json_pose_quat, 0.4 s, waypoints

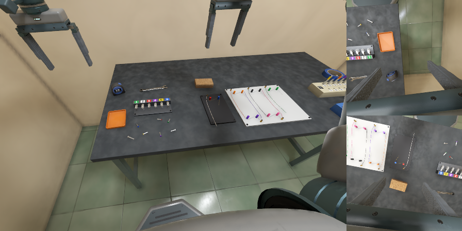R 665 -332 307, -1 0 -100, 3 100 0, 102. L 688 269 273, 0 0 -100, 0 100 0, 128. Camera 131 -17 546, 63 -13 -77, -21 -98 0
{"right": {"position": [0.665, -0.332, 0.307], "rotation": [0.006, -0.014, -1.000, -0.001], "gripper": 0.102}, "left": {"position": [0.688, 0.269, 0.273], "rotation": [0.001, 0.000, -1.000, -0.001], "gripper": 0.128}}

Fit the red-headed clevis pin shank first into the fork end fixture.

{"right": {"position": [0.643, -0.268, 0.274], "rotation": [0.079, -0.184, -0.980, -0.016], "gripper": 0.077}}
